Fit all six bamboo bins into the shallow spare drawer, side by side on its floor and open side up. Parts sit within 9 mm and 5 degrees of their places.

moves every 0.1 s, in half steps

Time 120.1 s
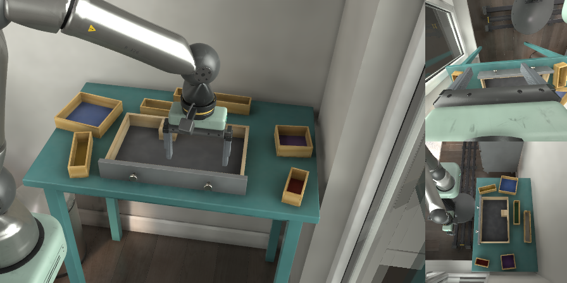C540 R499667432500600500401500514110e417573413

R500500500500500500460
R493502505500498500460
R481506513500498500460
R463514527500496500460
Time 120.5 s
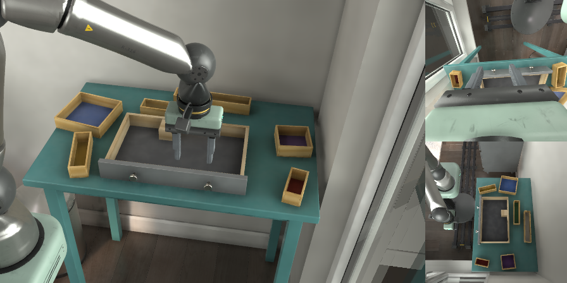C540 R497668433500600500401500513058e416573413

R441522544500494500460
R424526554500492500478
R417530559500492500500
R414532564500492500500
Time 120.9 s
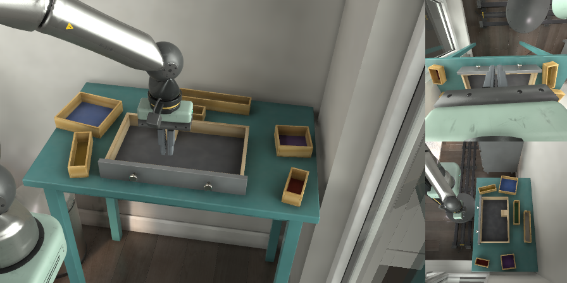C540 R481674444500600500400500507005e409571411

R412532564500494500500
R413530562500494502500
R413530562500492502500
R414532564500492500500
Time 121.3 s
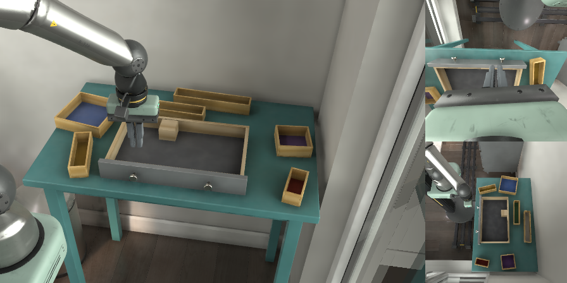C540 R459681460500600499400500501005e404571411

R413532562502492500500
R413532562502492502500
R413530562500494502500
R414530564500494500500
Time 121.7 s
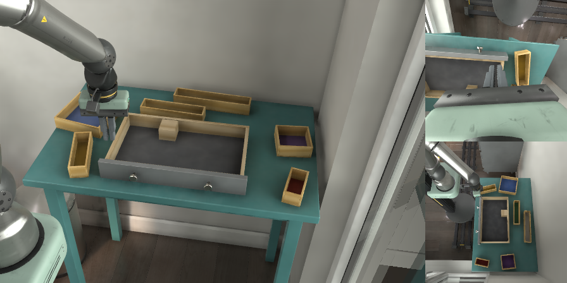C540 R440688474500600500400500496005e404571415

R414532564500492500500
R417532561500492502500
R423530556502492502500
R439526544502494500500
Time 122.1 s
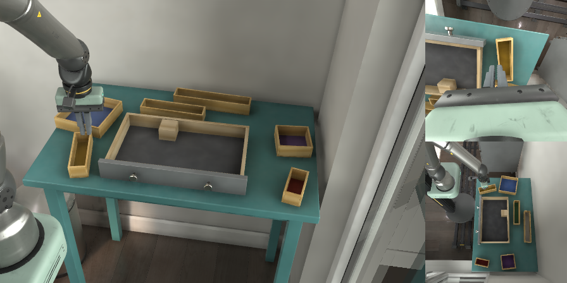C540 R422695487500600500401500490005e404573424

R459522529500496500500
R480514515
R493506505502498502500
hold
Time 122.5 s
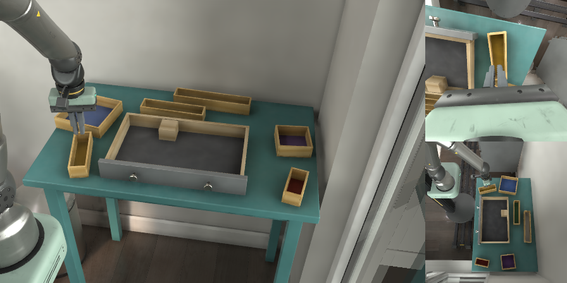C540 R418698490500600500401500488005e405574429

R500500500500500500500
hold
hold
R496504501
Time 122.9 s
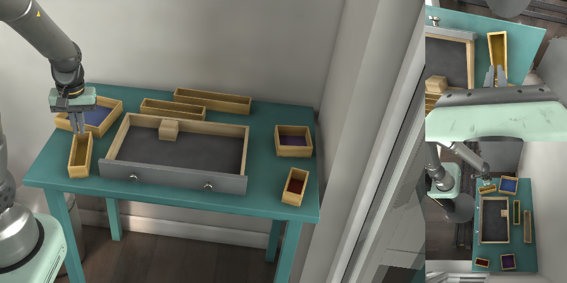C540 R418698490500600500401500488005e405574429

R488514502
R488526504
R494538503
R498546500
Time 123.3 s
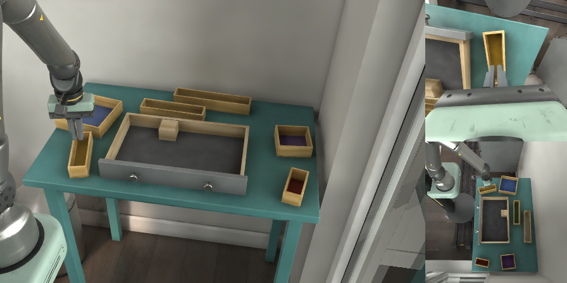C540 R416705490500600500401500488005e406575434

R500548500
R500548500
R500548500
R500540500
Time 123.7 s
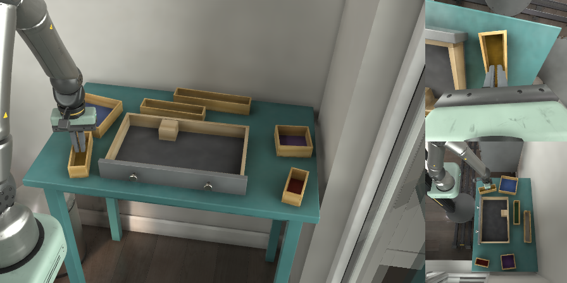C540 R416714491500600500401500488005e408579443

R500528500
R500516500
R500506500500500500524
hold
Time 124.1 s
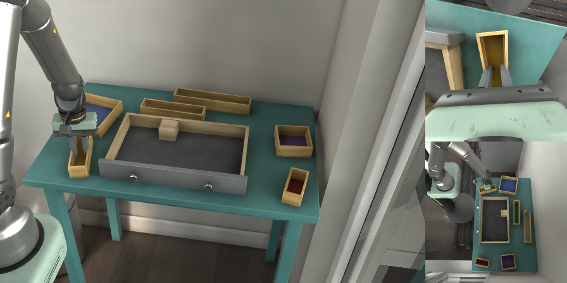C540 R416719490500600500401500488022e409581446

R500500500
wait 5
R500498500
R500486500
R500468500
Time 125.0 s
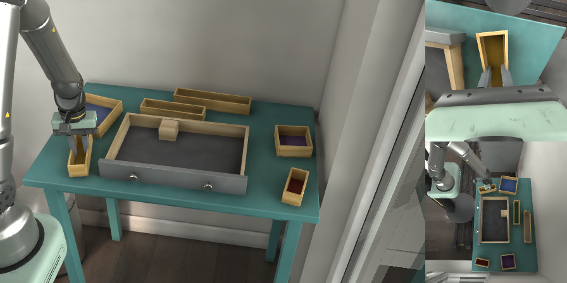C540 R416716490500600500401500488022e409581445

R500442500
R502424500
R514426502500504500500
R533442508500510500500
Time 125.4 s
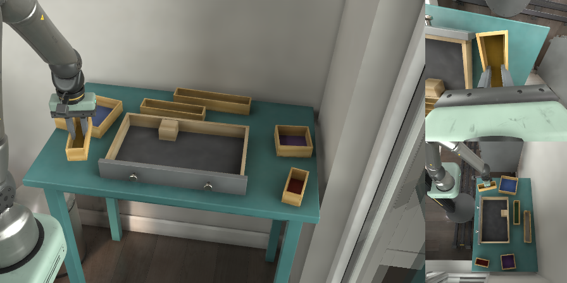C540 R418701491500600500400500491022e406575433

R560466514500514500500
R583488517500518500500
R595498518500518500500
R595502518500518500500
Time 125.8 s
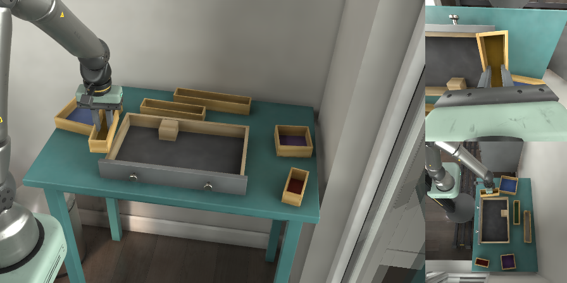C540 R437698495500600500400500504022e410576434

R579512516500518500500
R556524513500514500500
R531524506500508498500
R510520503
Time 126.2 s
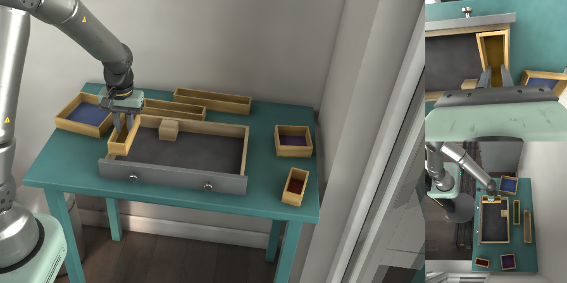C540 R447703497500600500401500513022e417580440

R502510500
R500504500
hold
hold
hold
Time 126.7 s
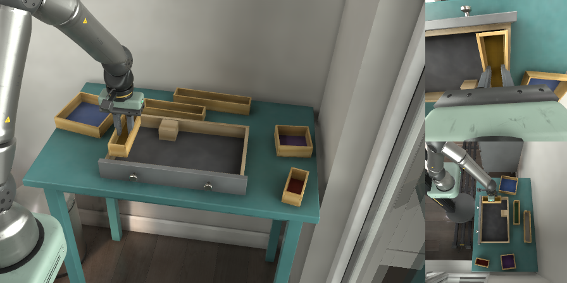C540 R447704497500600500401500512022e417580441

hold
hold
R500504500
R500510500500502500500
R500516498
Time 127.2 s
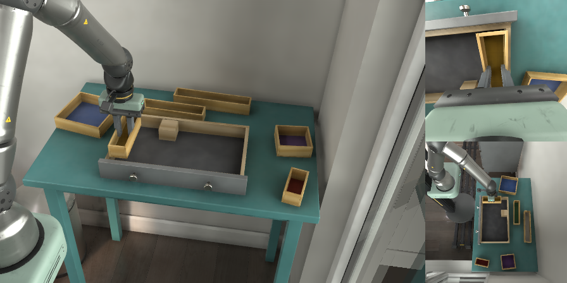C540 R447706497500600500401500513022e418581442

R500520498
R500524500
R500530500
R498530498
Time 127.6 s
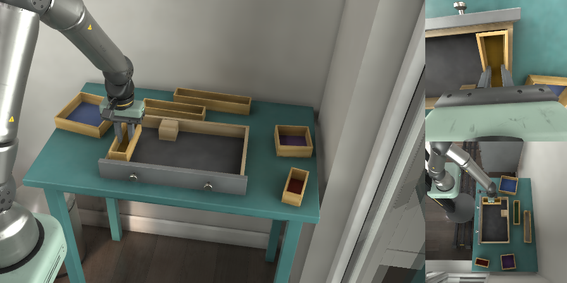C540 R447711497500600500401500513022e419583445

R498528500
R500522500
R500516500
R500510500
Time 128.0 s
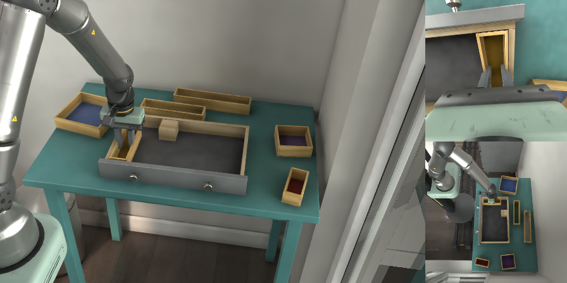C540 R447716497500600500401500513022e421585448

R500506500
hold
R500500500
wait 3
R500500500500500500485
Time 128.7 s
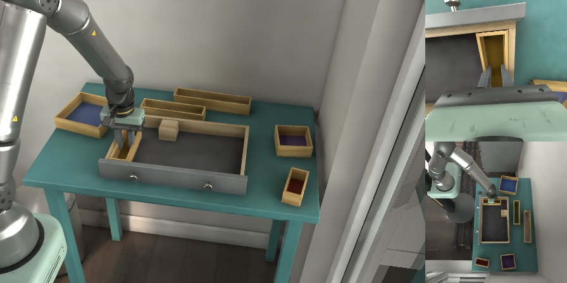C540 R447717497500600500401500513022e421585449

R500496500
R500486500
R500472502
R499452504
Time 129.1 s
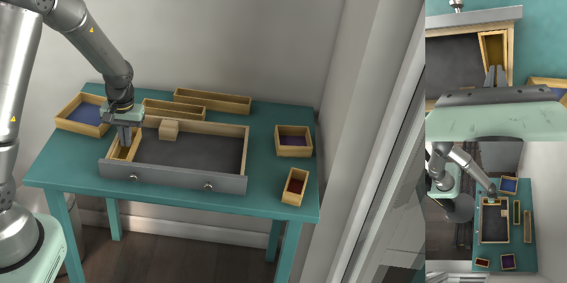C540 R447712497500600500401500513004e420584447

R495440509
R487448524500504502500
R479468543500508502521
R470486564500510500500
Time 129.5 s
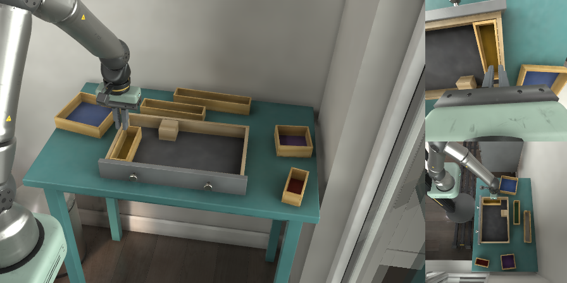C540 R443702504500600500402500517024e416581443

R462496580500512500500
R457500586500512500500
R457502584500510500500
R462508578500510500500
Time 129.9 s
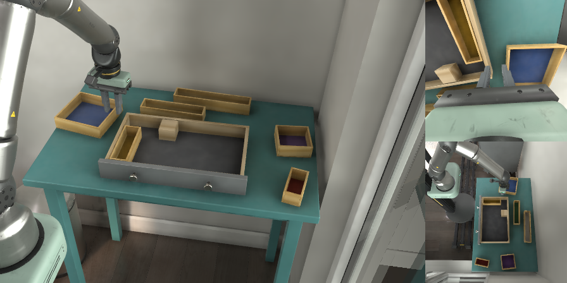C540 R434702523500600500403500526025e414586454

R469516569500510500500
R476518549502508500500
R484516528e505516522
R494510513500502500500e507508509
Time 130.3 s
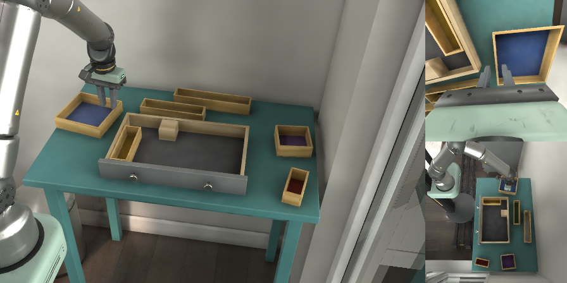C540 R429706532500600500405500530025e413592462

Re502504502
hold
hold
R500506500
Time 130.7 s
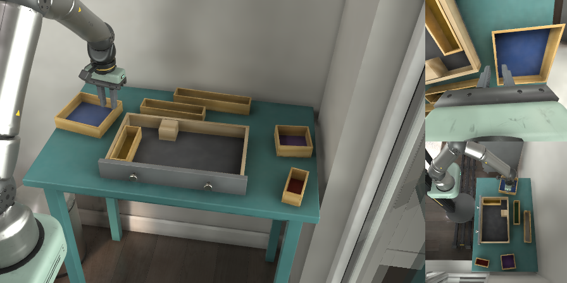C540 R430706532500600500405500531025e413592462

R500514498502500502500
R500528498
R502536500
R500542502
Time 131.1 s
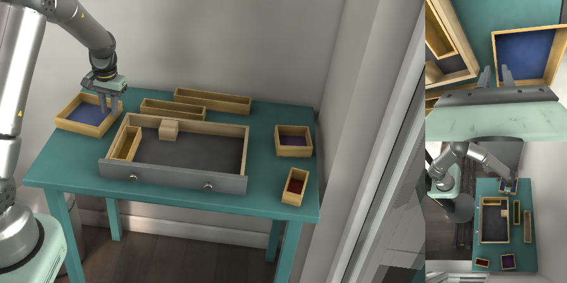C540 R430712532499600500405499531025e414594465

R500540500
R500530500
R500518500
hold
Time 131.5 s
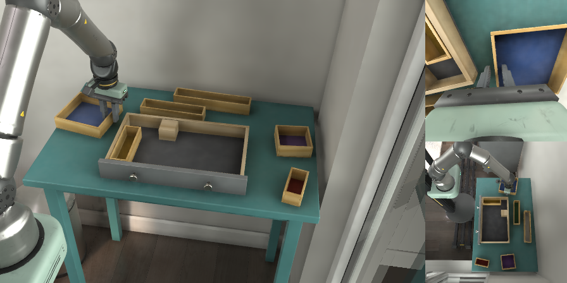C540 R430719532499600501405499531025e415597468

R500502500500500500475
R500502500
hold
hold
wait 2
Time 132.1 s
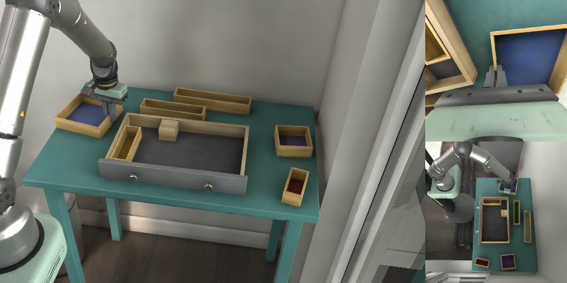C540 R430719532500600501405499531004e415598468

R500488500500500500500
R500468500
R500438500
R502418500
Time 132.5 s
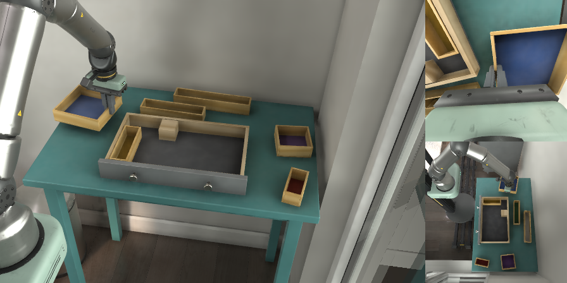C540 R430709532500600500405500531004e414594465

R513422494500498502500
R533440488
R560466480500496500500
R581486471500494500500
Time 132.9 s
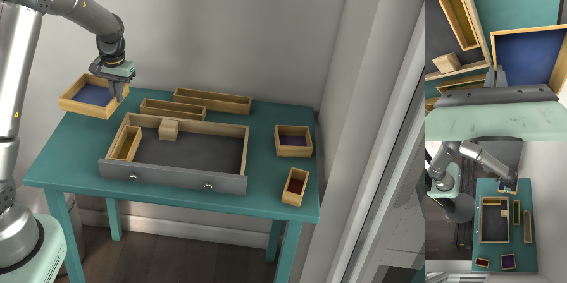C540 R439698529500600501404500528004e415589457

R594498466500494500500
R600500463500496500500
R602500462500496500500
R602500462500496500500
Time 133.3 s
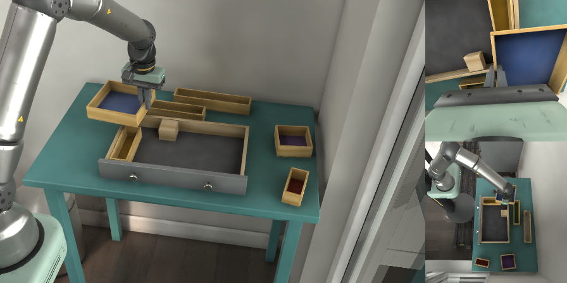C540 R459698521500600500403500525004e424590454

R602500462500494500500
R602498464500494500500
R602498464500496500500
R602500462500496500500
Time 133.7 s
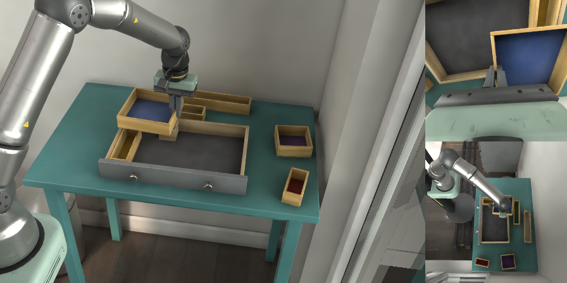C540 R485698512500600500402500520004e435593452

R602500462500494500500
R602500462500494500500
R600498463502496500500
R594500466502496500500
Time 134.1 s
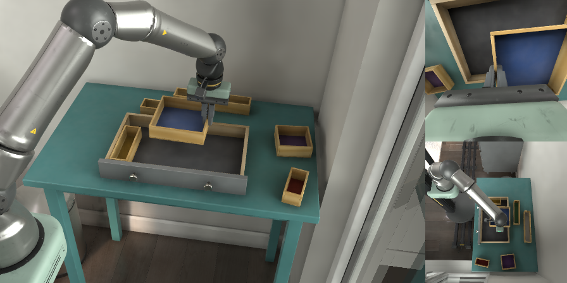C540 R507698504500600501401500516004e446598449

R577512472500496500500
R556522481500496500500
R531524490
R512520496500498500500
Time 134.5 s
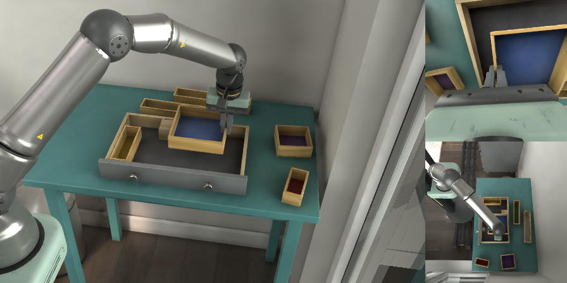C540 R517703500500600500401500514004e454604449

R502512500
hold
hold
R498498500500500502500
hold
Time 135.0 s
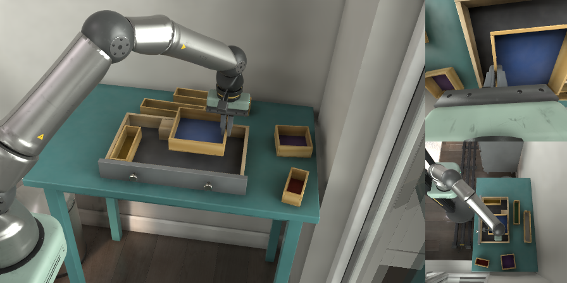C540 R517704500500600500401500513004e454605449

hold
R500504498
R500510498
R498516498
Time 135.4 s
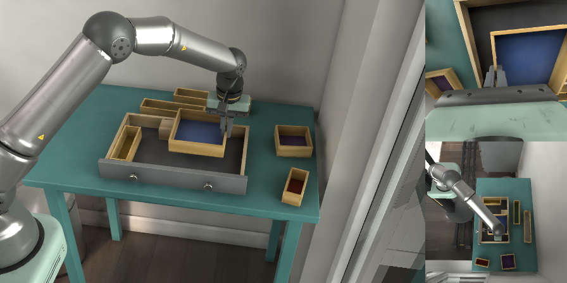C540 R518705500500600500401500513004e455606449

R498520500
R498524500
R500528500
R500530500
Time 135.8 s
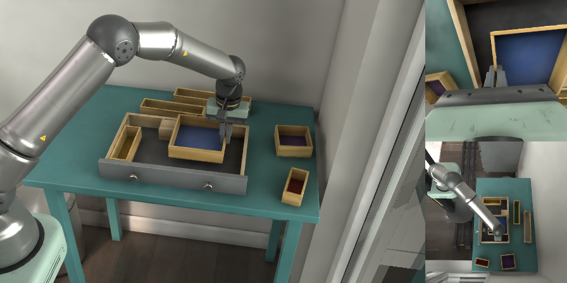C540 R517710500500600500401499513004e456608450

R500528502
R498522502
R498516500
R500510498
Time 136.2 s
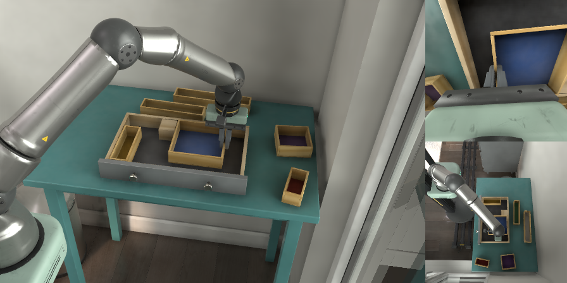C540 R517716500500600500401499513004e457610451

R500506500
hold
hold
hold
R500498500500500500510
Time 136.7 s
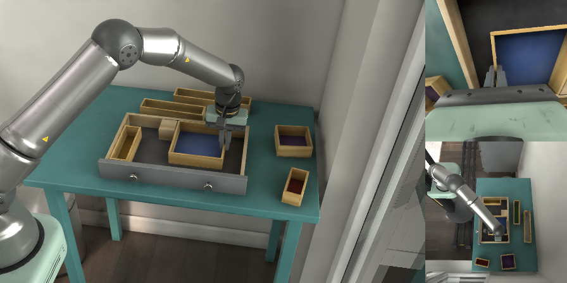C540 R517717500500600500401499513004e457611451

R500496500500500500509
R500484500
R502468498
R505446495
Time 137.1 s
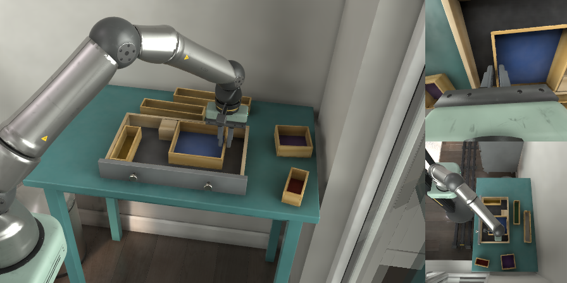C540 R517713500500600500401500513013e457609451

R513434490500502500500
R531448476500506500500
R553472459500508502494
R572490446500510502500
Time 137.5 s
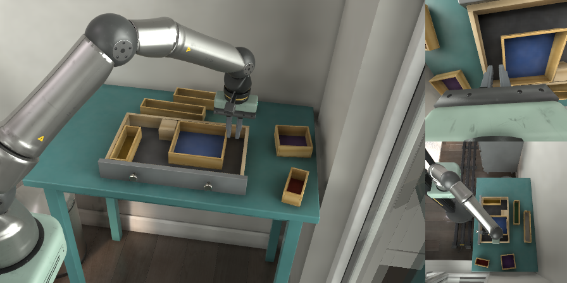C540 R524702495499600501401499517008e457606446

R581498439500510500500
R582500435500510500500
R584500433500510500500
R586500434500508498500
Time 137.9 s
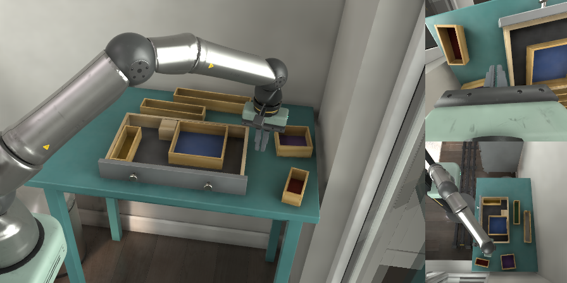C540 R540701483499600501403499524004e467614441

R586502436498508498500
R581510439500510500500
R570518447500510500500
R549522461500508500500
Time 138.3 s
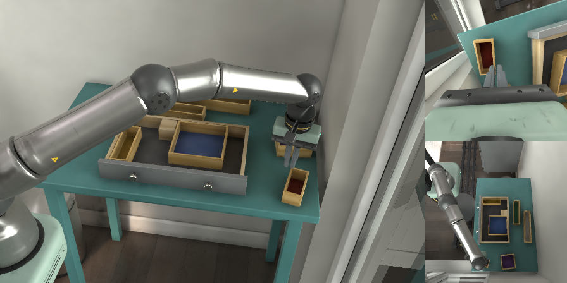C540 R558703469499600500405499530004e477628436

R529520478
R515512488500502498500
hold
hold
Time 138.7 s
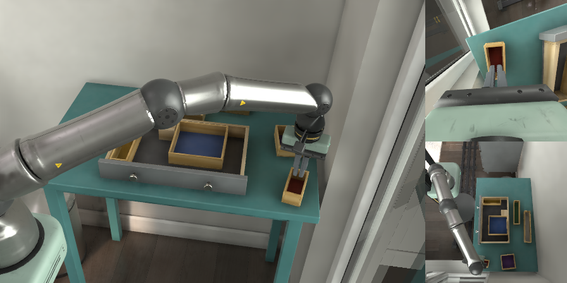C540 R564706464499600500406499533004e480633434

hold
R500506502
R502514502
R502526502
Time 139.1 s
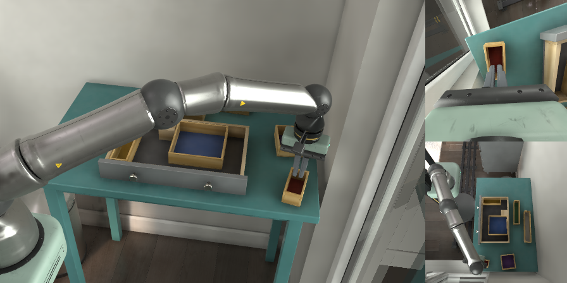C540 R564708464500600500406500533004e480634435

R500536500
R500542500
R500540500
R500530500
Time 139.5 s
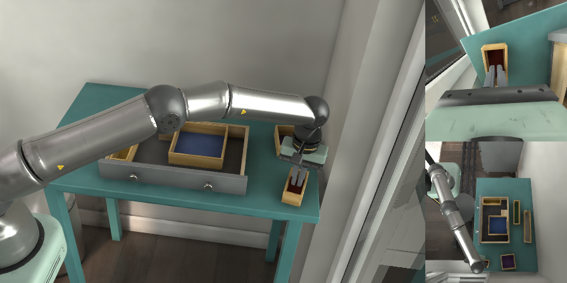C540 R564716464500600500406500533004e481637435

R500518500
hold
R500502500500502500525
hold
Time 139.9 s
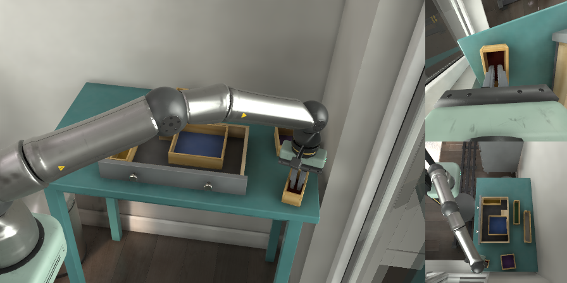C540 R564718464500600500406500533007e482638435

R500502500500500500500
hold
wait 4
R500488500
R500470500
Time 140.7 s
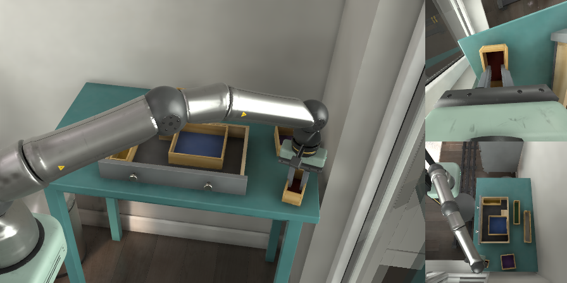C540 R564717464500600500406500534022e482638435

R500442500
R498426502
R489424506500506500500
R476438513500514500500
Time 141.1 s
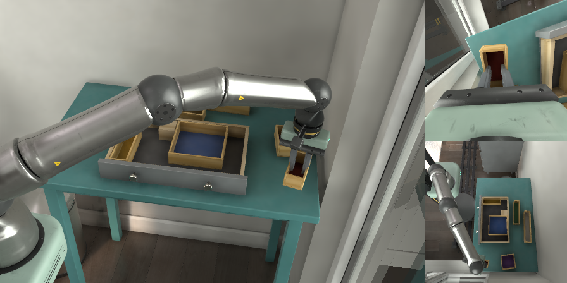C540 R563702465500600500407500537022e479631435

R451462525500522500500
R432484535500528500500
R417494545500530500500
R411498548500532500500
